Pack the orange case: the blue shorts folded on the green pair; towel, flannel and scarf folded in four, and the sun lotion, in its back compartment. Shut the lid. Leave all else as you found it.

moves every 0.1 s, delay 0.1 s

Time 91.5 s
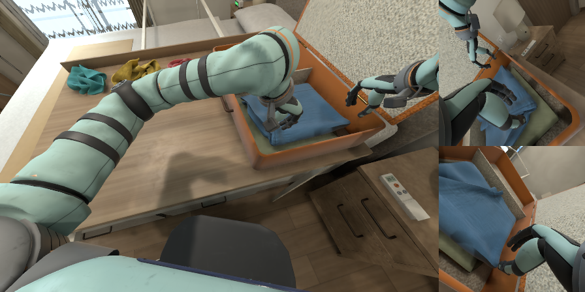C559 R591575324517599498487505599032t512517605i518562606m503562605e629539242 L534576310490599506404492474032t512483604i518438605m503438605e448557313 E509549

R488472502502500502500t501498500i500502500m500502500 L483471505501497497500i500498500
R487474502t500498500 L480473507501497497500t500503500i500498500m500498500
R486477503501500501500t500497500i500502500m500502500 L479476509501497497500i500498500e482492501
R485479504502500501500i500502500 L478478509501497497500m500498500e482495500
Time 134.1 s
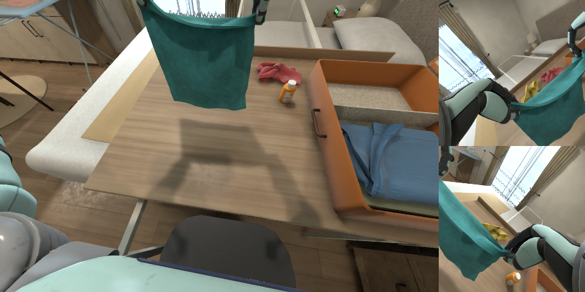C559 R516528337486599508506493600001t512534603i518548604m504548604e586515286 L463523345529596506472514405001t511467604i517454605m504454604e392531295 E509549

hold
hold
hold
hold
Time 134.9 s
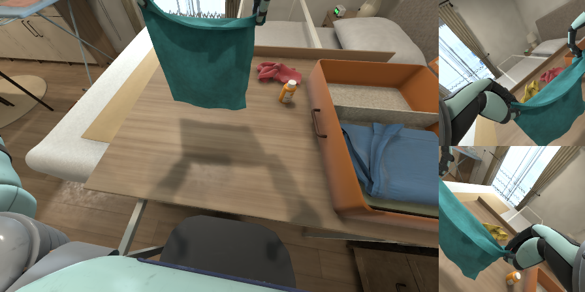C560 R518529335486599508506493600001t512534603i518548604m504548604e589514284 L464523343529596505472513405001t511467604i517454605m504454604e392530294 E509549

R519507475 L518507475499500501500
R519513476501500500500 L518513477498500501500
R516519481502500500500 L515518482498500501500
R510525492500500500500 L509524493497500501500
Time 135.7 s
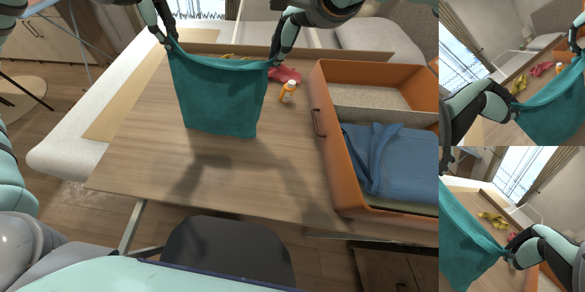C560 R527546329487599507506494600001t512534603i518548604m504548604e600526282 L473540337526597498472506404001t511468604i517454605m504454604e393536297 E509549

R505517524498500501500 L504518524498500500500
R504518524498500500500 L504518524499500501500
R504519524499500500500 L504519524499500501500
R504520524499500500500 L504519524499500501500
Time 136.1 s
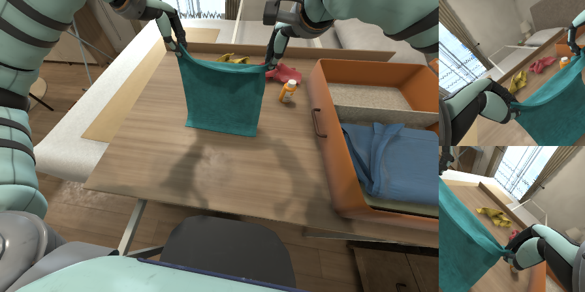C560 R528553339487599503506498600001t512534603i518548604m504548604e599532284 L475548347526597495472502404001t511468604i517454605m504454604e396541300 E509549

R504520524499500500500 L504519524499500500500
R504520523 L504520523
R504520522500500501500 L504520523500500500500
R504520522 L504520522
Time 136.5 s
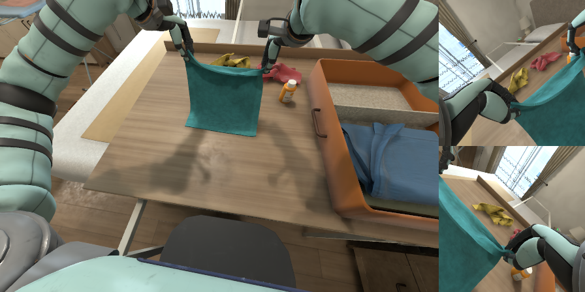C560 R530564351486599501506500600001t512534603i518548604m504548604e595541287 L476558359525596493471500404001t511468604i517454605m504454604e403550304 E509549

R504520523 L504520522e516518507
R504520523 L504521522
R504520522 L504520521
R502515516 L503515517
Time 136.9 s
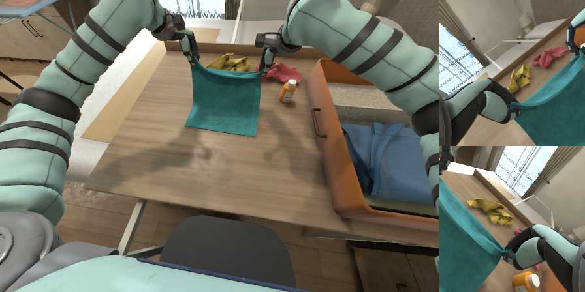C560 R532572360486599500506501600001t512534603i518548604m504548604e592546289 L478567368525596492471500404001t511468604i517454605m504454604e407555306 E509549

R501509510 L502510511
R502504504 L501503504
hold
L500498498
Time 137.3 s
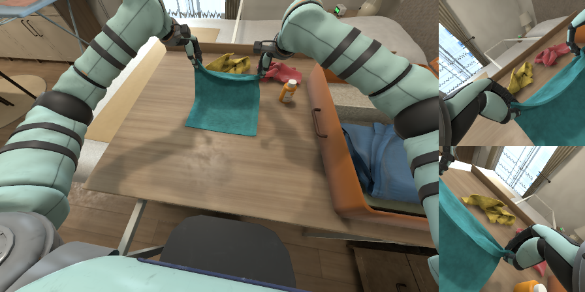C560 R532578366486599501506500600001t512534603i518548604m504548604e589550290 L479572374525596492471500404001t511468604i517454605m504454604e411558307 E509549

hold
R500498499
hold
R499498499 L500498499
R499497499 L499498499
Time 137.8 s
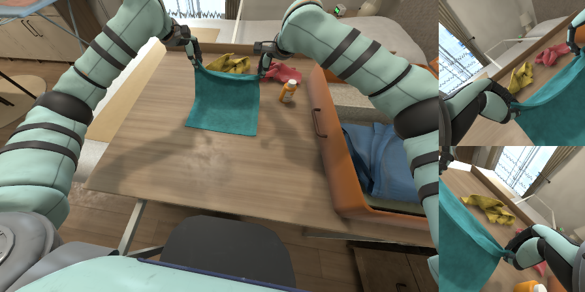C560 R533578366486599501506500600001t512534603i518548604m504548604e589550290 L479572374525597493471500404001t511468604i517454605m504454604e411558307 E509549

hold
hold
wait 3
R499500491503501499500 L499500491503500500500
R498502483506502498500 L498502483506500500500
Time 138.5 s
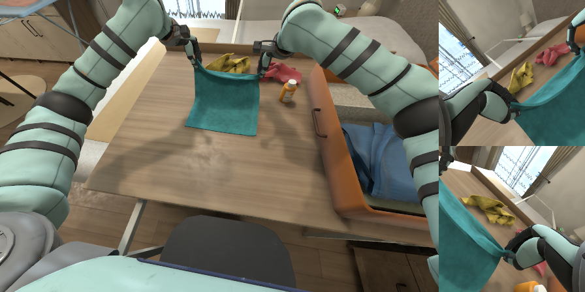C560 R532578366486599501506500600001t512534603i518548604m504548604e589549290 L478572374525597493471500404001t511468604i517454605m504454604e411558307 E509549

R496504475509502497500 L496504476510500499500
R495506471512502497500 L494507471512501499500
R495508470511502497500 L493510470511502499500
R495511471509503497500 L494512471509502499500
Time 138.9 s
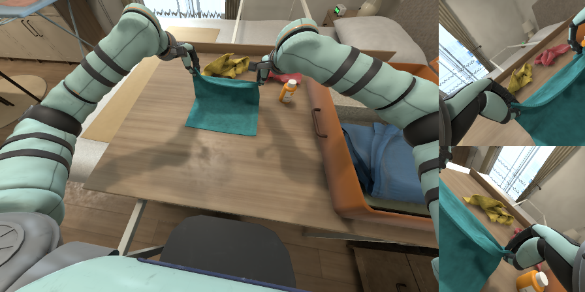C560 R531580357490598515508486599001t512534603i518548604m504548604e595552286 L477575365526596506471514405001t511467604i517454605m504454604e401563300 E509549

R495513474507503496500 L494514473508502499500
R495513475507502497500 L494517474508502500500
R495514475507502497500 L494517474508502500500
R495514476507502497500 L495517474507502500500e488521477
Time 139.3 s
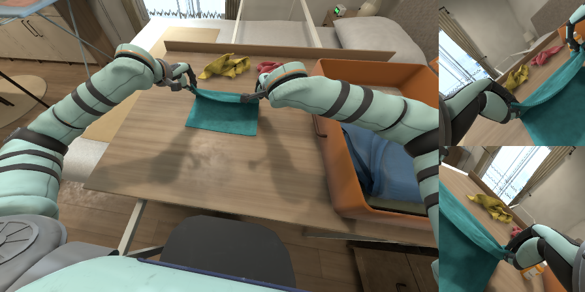C560 R528586345496596529511471595001t512535602i518548604m504548604e598559284 L473583353527594520468529410001t511467604i517453605m504454604e390572288 E509549

R495515476507502496500 L495518475507501499500e489522475
R496515476507502496500 L495520476508501499500
R496515478507502496500 L495520477508501499500
R496514479507502496500 L495519478507501499500
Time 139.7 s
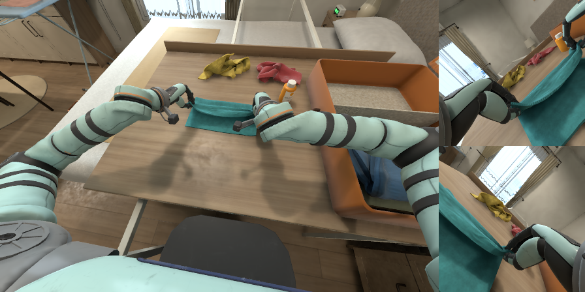C560 R526594336502592540512460591001t512535602i518548604m504548604e596568283 L471592343529590531467540414001t511467604i517453605m504454604e385581276 E509549

R496511483506502497500 L496516482506501500500
R498508489504502498500 L498511488504501500500
R501498500500500500500 L502493505498500500500
hold
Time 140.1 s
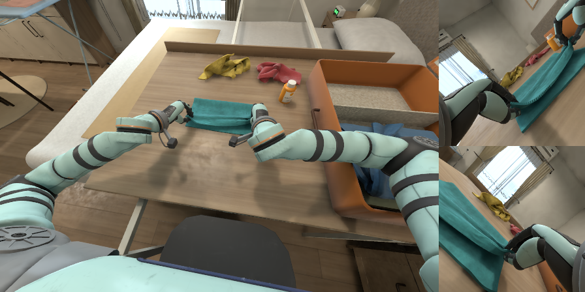C559 R526596333505590544512456589001t512535602i518549604m504548604e595571283 L470598337531588537467546418001t511467604i517453605m504454604e384585272 E509549

R501498500
R501499500500500500500
hold
Re501491503 L501499500
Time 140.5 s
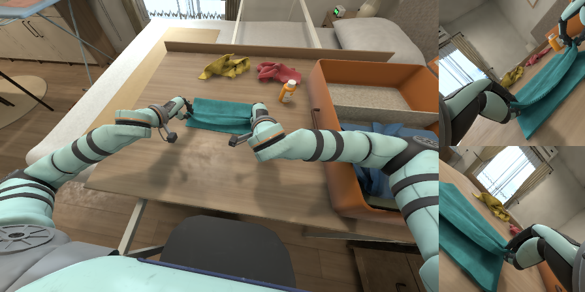C559 R526596333505589544512455589001t512535602i518549604m504548604e595571283 L470595339530589535467544417001t511467604i517453605m504454604e384584273 E509549

Re502474508
Re500460512
Re497456512
Re494456511
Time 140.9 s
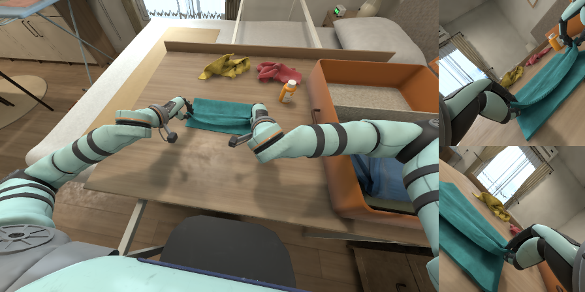C560 R526596332505589544512455589001t512535602i518549604m504548604e595561285 L470596339530589535467544417001t511467604i517453605m504454604e384584272 E509549

Re491456510
Re491466507
hold
hold
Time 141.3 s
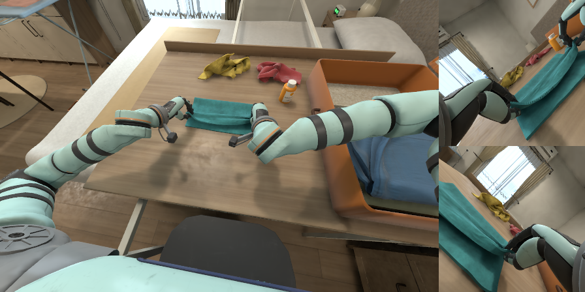C560 R526596332505589545512455589001t512535602i518549604m504548604e592544289 L470595339530589535467544417001t511467604i517453605m504454604e384584272 E509549

hold
R499505493498501500500 L500505494498499502500
R498510488496501500500 L498511490497498503500
R498507491497501500500 L498508492
